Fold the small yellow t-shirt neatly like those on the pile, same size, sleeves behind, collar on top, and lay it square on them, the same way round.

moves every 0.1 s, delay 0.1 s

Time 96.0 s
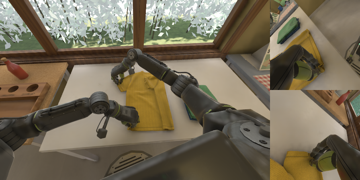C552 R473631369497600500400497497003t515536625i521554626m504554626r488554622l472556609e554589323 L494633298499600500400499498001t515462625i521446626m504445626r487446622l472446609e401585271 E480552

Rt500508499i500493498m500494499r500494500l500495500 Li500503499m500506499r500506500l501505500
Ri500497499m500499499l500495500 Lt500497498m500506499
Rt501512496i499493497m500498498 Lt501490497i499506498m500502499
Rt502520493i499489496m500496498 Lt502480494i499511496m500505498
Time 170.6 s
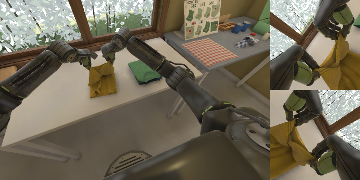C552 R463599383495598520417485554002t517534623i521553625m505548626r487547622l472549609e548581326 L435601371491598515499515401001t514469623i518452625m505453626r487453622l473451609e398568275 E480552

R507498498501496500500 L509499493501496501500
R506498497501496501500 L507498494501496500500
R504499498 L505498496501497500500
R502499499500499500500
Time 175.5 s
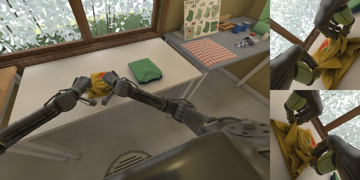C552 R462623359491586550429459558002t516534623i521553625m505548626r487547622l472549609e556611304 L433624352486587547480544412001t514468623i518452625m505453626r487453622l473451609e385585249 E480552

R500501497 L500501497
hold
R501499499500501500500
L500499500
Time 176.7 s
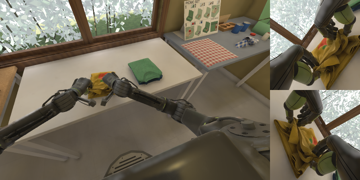C552 R462624357492589545429463560019t515529623i521565625m504562626r486563622l471567610e555612304 L432626349487590542481539410017t515471624i520438626m504439625r487438622l471434610e384584249 E480552

R501499497495500499500r501502499 L501499497495500499500t500502500i500497500
R502499496494500499500i500499500e500495506 L502499496494500499500l501497500
R503499496495500499500 L502499495494500499500t500499500
R503499496495500499500 L501499495495501499500i500501500
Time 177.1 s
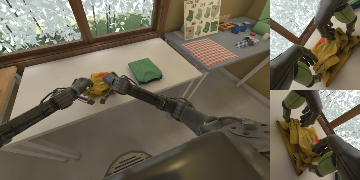C552 R463624356494592538429469563032t515523624i521571625m504570626r488570621l473572609e555610306 L433626348488593535481532407032t515477624i521429625m504430625r488430622l472428609e383581251 E480552

R503499496494500499500 L500499496495501499500
R502499496494500499500 L500498496495500498500
R502499496495500499500 L501499496494500498500
R503499496495500499500 L501499496494500499500
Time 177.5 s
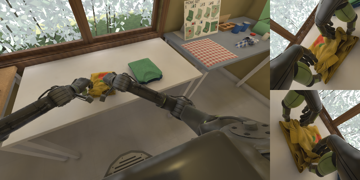C552 R464624354496595530428476565032t515523624i521570625m504570626r488570621l473572609e554609307 L433626346491596528481526405031t515476624i521430625m504430625r488429622l473428609e383578252 E480552

R502498497496500499500 L501499497496500500500
R502499498
hold
hold
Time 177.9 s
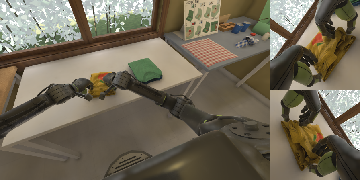C552 R465624353497597525428481566032t515523624i521570625m504570626r488570621l473572609e554608308 L433626345491597522482520404031t515476624i521430625m504430625r488429622l473428609e382577253 E480552

hold
L501499499
hold
R500500500
L500499500
hold
L501499500
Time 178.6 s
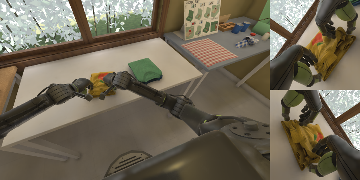C552 R464625353497597525428481566032t515523624i521570625m504570626r488570621l473572609e554609307 L433626345491597522482520404031t515476624i521430625m504430625r488429622l473428609e382577253 E480552

hold
R501499500499500500500 L501499500499500500500
R500498502495501499500 L500499502495501499500
R499498504491503498500 L500498504492502498500
R499498505490503498500 L501497505491502498500
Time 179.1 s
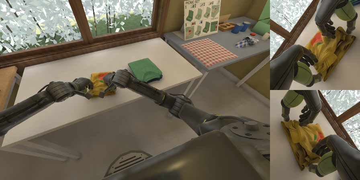C552 R464625353499598520428485568032t515523624i521570625m504570626r488570621l473572609e553608308 L433626346493598517481515403031t515476624i521430625m504430625r488429622l473428609e383576254 E480552

R500499505490503498500 L501497506490502498500
R499499504490503498500 L501497505490503498500
R499498504489504497500 L500497505490503499500
R499498504489504497500 L500498505490503499500
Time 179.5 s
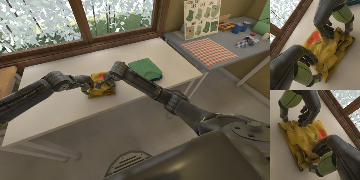C552 R464625355503600504432499573032t515523624i521570625m504570626r488570621l473572609e548605311 L433626347496600502477501403031t515476624i521430625m504430625r488429622l473428609e385571259 E480552

R500499503491503498500 L501498504491502498500
R501499498495501499500 L503498498495501499500e503494506
R503499493 L503498493
R503499490 L503499490
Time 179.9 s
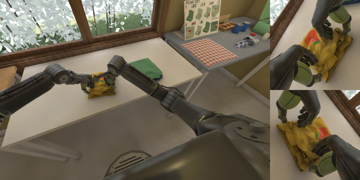C552 R464625355506600493434509575032t515523624i521570625m504570626r488570621l473572609e543602313 L433625347498600491475491404031t515476624i521430625m504430625r488429622l473428609e387569264 E480552

R503499490 L503500490
R503499491 L503499491
R503500492 L503499491
R503500491 L503500491
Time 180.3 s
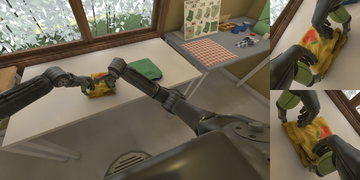C552 R465625351506600493434509575032t515523624i521570625m504570626r488570621l473572609e545604312 L434625344498600492475491404031t515476624i521430625m504430625r488429622l473428609e386569262 E480552

R503499490 L503500491
R503499490 L503499491
R503499491 L504499490
R503499491 L504500490
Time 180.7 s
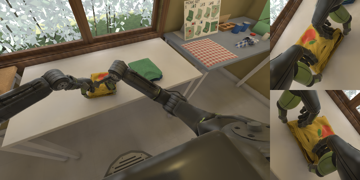C552 R466625347505600493434509575032t515523624i521570625m504570626r488570621l473572609e546605310 L435626340498600492475491404031t515476624i521430625m504430625r488429622l473428609e384569260 E480552

R503500490 L503501490
R503501489 L503501489
R503501489 L503501489
R503500490 L503500489
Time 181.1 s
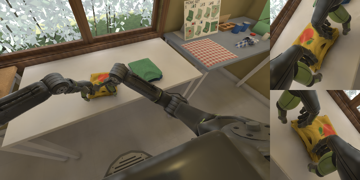C552 R467625343506600493434509575032t515523624i521570625m504570626r488570621l473572609e547607309 L437626335498600492475491404031t515476624i521430625m504430625r488429622l473428609e383570257 E480552

R503500490 L503500489
R503500489 L503501490
R503500489 L503501490
R503500489 L503500489
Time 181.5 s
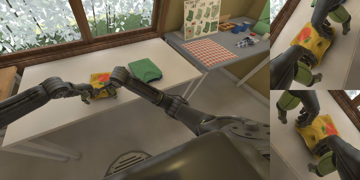C552 R468626339505600493434509575032t515523624i521570625m504570626r488570621l473572609e549609307 L438627331498600492475491404031t515476624i521430625m504430625r488429622l473428609e382570255 E480552

R503500490 L503500490
L502500494
R501499498
hold
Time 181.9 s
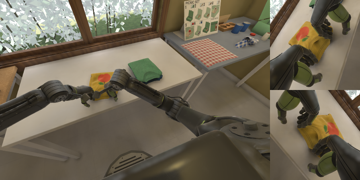C552 R469626336506600493434509575032t515523624i521570625m504570626r488570621l473572609e550610306 L438628328498600492475491404031t515476624i521430625m504430625r488429622l473428609e381571253 E480552

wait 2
Rt500499500i500501500m500501500r500501500l500502500 L501498499t500501500i500499500m500499500r500499500l500499500
R501494500t500487500i500513500m500513500r500513500l500514500 L501494499t500513500i500487500m500487500r500488500l500487500
R500490500t500480500i500521500m500516500r500521500l500518499 L500490500t500521500i500479500m500483500r500483500l500482499
R500488499m500517500 L501489500m500483500e499493502
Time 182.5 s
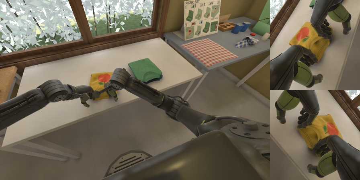C552 R469625336506600493434509575045t515517625i521577626m504577626r488577622l473580610e549610306 L438626328498600492475491404044t515483625i521423626m504423626r488423622l472420610e380570253 E480552

R501489499 L501489499m500490500r500489499e499492502
R501489500 L501488499
R501489500 L500489499
R502491503 L499492502r500499500
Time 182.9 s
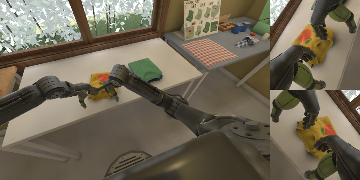C552 R469620336505600493434509575072t515503624i521591625m504590626r488591621l473590608e548608308 L438622328498600492475491404073t515497624i521409625m504410626r488409621l473410608e380567254 E480552

R503494507500501500500 L497494506500501500500
R503496509 L496495508
R503496509 L496495508
R504495509 L496496508
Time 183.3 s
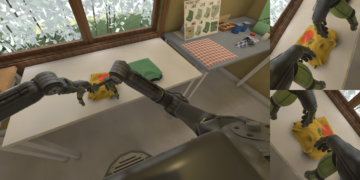C552 R469618338506600493435509575072t515503624i521591625m504590626r488591621l473590608e547607310 L437620330498600491474491404073t515497624i521409625m504410626r488409621l473410608e380566254 E480552

R504495509500501500500 L496496507
R503496509 L496496507500501500500
R503497508 L496496507
R502500506 L498500505
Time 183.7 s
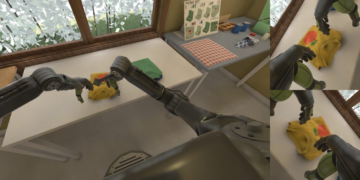C552 R470617343506600493435509576072t515503624i521591625m504590626r488591621l473590608e548605311 L434618334498600491473491404073t515497624i521409625m504410626r488409621l473410608e381566256 E480552

R500504504 L499504503
R499507503 L499506502
R499507502 L499506503
R500507502 L500507503
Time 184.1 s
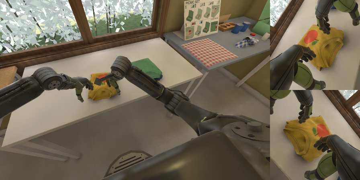C552 R470619345506600493435509576072t515503624i521591625m504590626r488591621l473590608e548605311 L433620336498600491473491404073t515497624i521409625m504410626r488409621l473410608e381566256 E480552

R500506502 L500506503
R500503501 L500503501
hold
hold
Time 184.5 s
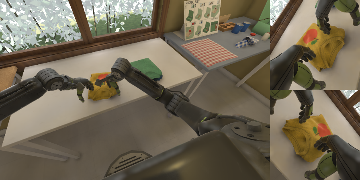C552 R470621346506600493435509576072t515503624i521591625m504590626r488591621l473590608e548606310 L433623337498600491473491404073t515497624i521409625m504410626r488409621l473410608e382568257 E480552

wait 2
R501501500 L500501500
R501504501 L500503501
R500505501 L501505501
R500506501 L501506501
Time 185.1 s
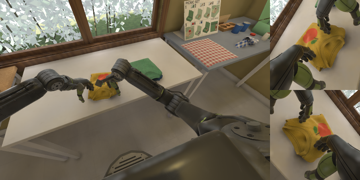C552 R470623346506600493435509576072t515503624i521591625m504590626r488591621l473590608e548606310 L433624338498600491473491404073t515497624i521409625m504410626r488409621l473410608e382568257 E480552

R500506502 L501506501
R501506502 L500506502
R501505501 L500505502
R501504501 L500504501
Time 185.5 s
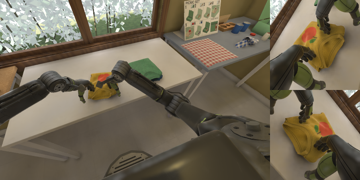C552 R470626347506600493435509576072t515503624i521591625m504590626r488591621l473590608e549607310 L433627339498600491473491404073t515497624i521409625m504410626r488409621l473410608e383569257 E480552

L501502500
Rm500501499
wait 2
R500500499m500502500
R500501499
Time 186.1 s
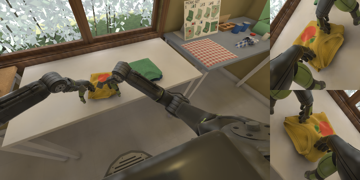C552 R470626348506600493435509576072t515503624i521591625m504590625r488591621l473590608e549607309 L433628339498600491473491404073t515497624i521409625m504410626r488409621l473410608e383570258 E480552

R501502499
R501502500 Li501500500
R501502500 L501500499
R501502499m501501501
